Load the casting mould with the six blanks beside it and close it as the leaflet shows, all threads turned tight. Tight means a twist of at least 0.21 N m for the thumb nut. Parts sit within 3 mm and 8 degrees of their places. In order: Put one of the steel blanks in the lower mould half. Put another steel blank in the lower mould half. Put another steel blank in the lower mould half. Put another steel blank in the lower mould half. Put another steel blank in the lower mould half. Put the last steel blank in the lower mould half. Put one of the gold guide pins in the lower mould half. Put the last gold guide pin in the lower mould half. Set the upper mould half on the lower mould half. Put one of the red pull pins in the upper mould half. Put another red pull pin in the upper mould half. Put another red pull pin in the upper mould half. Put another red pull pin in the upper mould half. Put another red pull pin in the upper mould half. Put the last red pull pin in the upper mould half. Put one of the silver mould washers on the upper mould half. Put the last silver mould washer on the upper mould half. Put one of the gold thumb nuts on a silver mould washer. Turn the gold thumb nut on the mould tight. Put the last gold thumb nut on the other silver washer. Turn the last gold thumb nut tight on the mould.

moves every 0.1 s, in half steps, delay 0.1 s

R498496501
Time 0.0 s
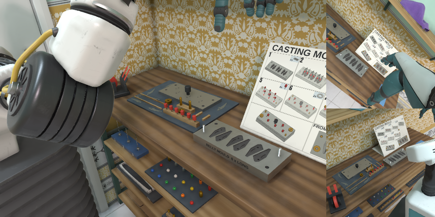C529 R530524362500600500566500575096t515488623i521606624m504606625r487607622l472604602e467534319

R498492501e502500501
R496484501e500488500
R496470499e495474496
R496460499501500498500e493460494
R496450499e483438488
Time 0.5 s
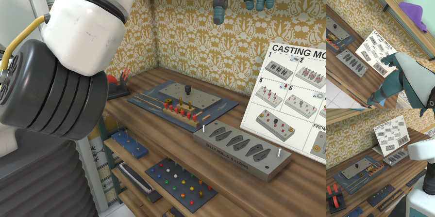C529 R530520362500600501566500575096t515488623i521606624m504606625r487607622l472604602e466531318

R498444501e471414487
R499446502e480426492
R499452504e493446496
R501456504e497452497
R499456502e495450496
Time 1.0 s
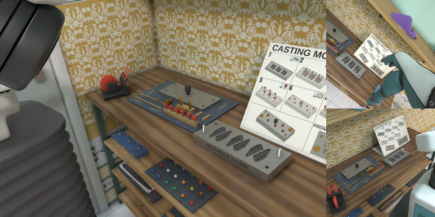C529 R529507361500600501566499575096t515488623i521606624m504606625r487607622l472604602e460512315

R499460502e499458498
R499460504e501460498
R499458504e499456498
R499460504e501458498
R499462504e502464499
